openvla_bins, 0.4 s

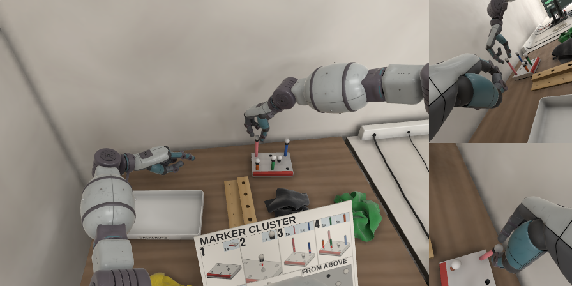R 168 -32 1212, 10 76 64, -71 -40 58, 12, tips 22 35 153, 23 82 155, 9 54 93. L -146 100 1123, 47 45 76, -70 71 2, 0, tips 44 -96 117, 40 -136 150, 8 -50 80. Base. Camera 931, -6 -74 -66

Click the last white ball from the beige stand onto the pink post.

129 128 128 128 128 128 5 128 133 128 129 122 128 128 128 128 128 128 128 128 128 128 0 128 128 128 128 128 128 128 128 128 128 128 128
